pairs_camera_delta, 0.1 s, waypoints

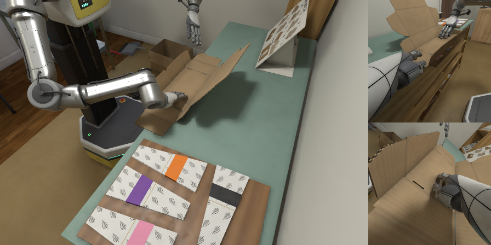R -70 -45 1010, 4 62 78, 48 -70 53, 40, tips 31 105 100, 29 155 105, 4 166 109, -19 156 105. L 3 -492 1287, -45 74 50, -44 -67 60, 39, tips 31 -105 101, 29 -155 104, 5 -166 110, -19 -156 106. Base. Camera 1525, 0 -65 -76

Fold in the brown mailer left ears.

R: position x=-5 y=+13 z=+9 rotation rx=-4.1 ry=-2.7 rz=+2.3 grip=-16 thumb thumb_x=-2 thumb_y=-5 thumb_z=+6 index index_x=+0 index_y=+0 index_z=+0 middle middle_x=+0 middle_y=-28 middle_z=+23 ring ring_x=+1 ring_y=-1 ring_z=+1 | L: position x=+27 y=+36 z=-18 rotation rx=-8.0 ry=-18.3 rz=-8.2 grip=-1 thumb thumb_x=+0 thumb_y=+0 thumb_z=+0 index index_x=+0 index_y=+0 index_z=+0 middle middle_x=+0 middle_y=+0 middle_z=+0 ring ring_x=+0 ring_y=+0 ring_z=+0 | base forward=+0 left=+0 turn_left=-0.1
